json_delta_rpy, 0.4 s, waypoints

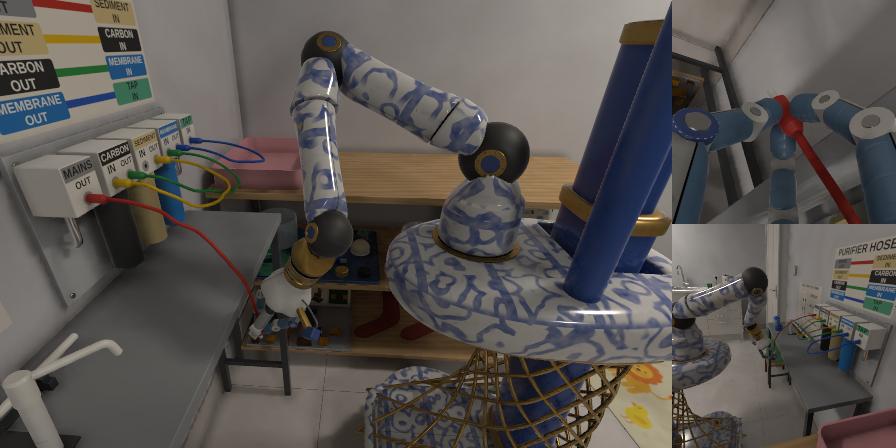R 463 118 750, 51 -8 -85, 85 16 50, 9, tips 0 -10 145, 12 6 146, -12 6 146. Base. Camera 297 602 1226, 5 -89 -46, -100 -6 1

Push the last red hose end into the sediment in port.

{"arm": {"position": {"x": -6.5, "y": -3.7, "z": 85.6}, "rotation": {"roll": -18.5, "pitch": 7.6, "yaw": 18.1}, "grip": 0.00, "thumb": {"thumb_x": 0.0, "thumb_y": 8.0, "thumb_z": -4.0}, "index": {"index_x": -18.0, "index_y": -6.0, "index_z": -10.0}, "middle": {"middle_x": 19.0, "middle_y": -6.0, "middle_z": -10.0}}}
